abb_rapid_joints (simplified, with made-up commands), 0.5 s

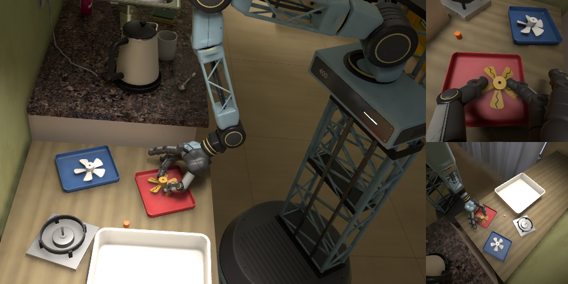R joints 28 77 7 125 -7 -65 74, 592 -161 834, 68 -13 -72, -16 -99 3, 37, tips 0 -31 176, 30 110 168, 0 29 178, -30 110 168. Torso joints 762. Camera 1074 685 1974, -44 -58 -69, -87 47 16
MoveAbsJ [28.1,76.9,6.7,125.3,-6.6,-64.6,74.3], v10, fine, tool0;
g_MoveTo 36.8;
Set_thumb [0.0,-31.1,175.6];
Set_index [30.3,109.8,168.1];
Set_middle [0.0,29.0,177.7];
Set_ring [-30.3,109.8,168.1];
Set_torso [761.7];

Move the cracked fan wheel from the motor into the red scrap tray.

MoveAbsJ [28.5,73.7,7.0,127.6,-6.4,-63.6,74.3], v50, fine, tool0;
g_MoveTo 29.0;
Set_thumb [0.0,-27.7,175.5];
Set_index [30.3,116.2,163.8];
Set_middle [0.0,24.9,176.7];
Set_ring [-30.3,116.2,163.8];
